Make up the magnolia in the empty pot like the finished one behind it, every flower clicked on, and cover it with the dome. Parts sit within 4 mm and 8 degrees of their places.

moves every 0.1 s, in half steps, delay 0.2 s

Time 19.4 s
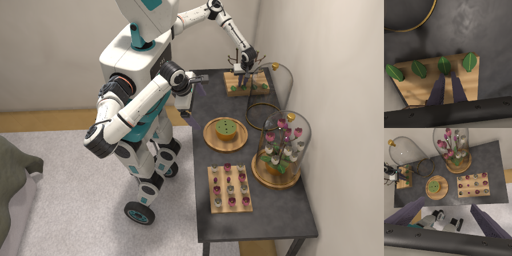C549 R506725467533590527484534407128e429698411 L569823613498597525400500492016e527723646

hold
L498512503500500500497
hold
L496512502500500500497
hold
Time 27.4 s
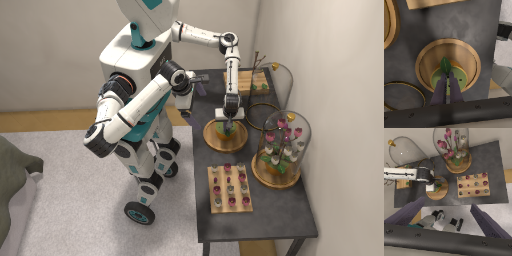C549 R507725467533590527484534407128e429698411 L540815522500597524400500496008e541727577

hold
hold
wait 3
L500488500
L500474500
L500454500e503470500
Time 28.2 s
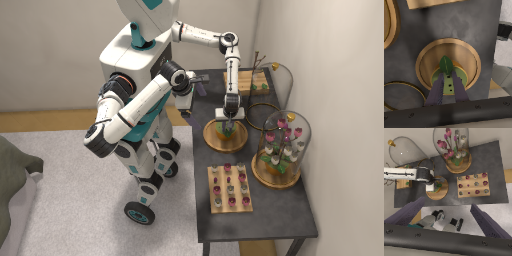C549 R507725467533590527484534407128e429698411 L540815522500597524400500496022e541727577

L499438502
L493438512
L485452526
L471472545
L461488565502498501500
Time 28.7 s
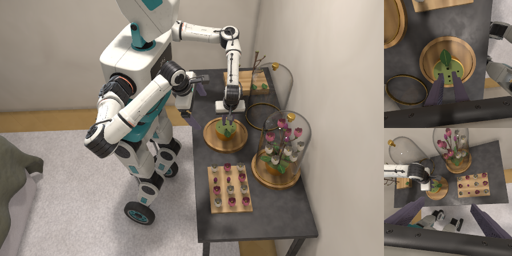C549 R507725467533590527484534407128e429698411 L540802523500597524400501496022e542719580

L462496587
L470500603502498501500e504486594
L494500611
L518498612502498501500
L537500611
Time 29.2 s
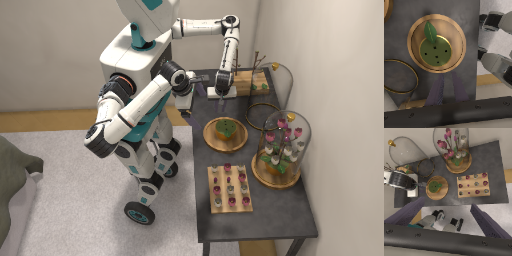C549 R507725467533590528484534407128e429698411 L531798542500597524400501495022e544716598

L548500609502498501500
L555498607e463496602
L557498603503498500503e460492590
L564498598
L571498591
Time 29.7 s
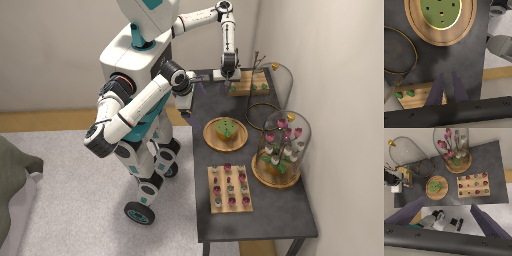C549 R507725467533590528484534407128e429698411 L541798573499597524400500494022e537715629

L580500586
L587500581500498500500
L591500572
L593500566e501498498
L589502558e508494489
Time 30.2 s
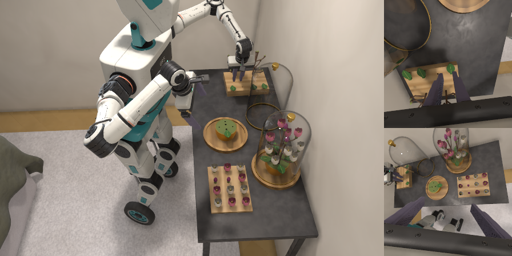C549 R507725467533590527484534407128e429698411 L561798598498597524400499493025e527716645

L581506549502498497500
L559524535
L539546522
L520562510
L509566502
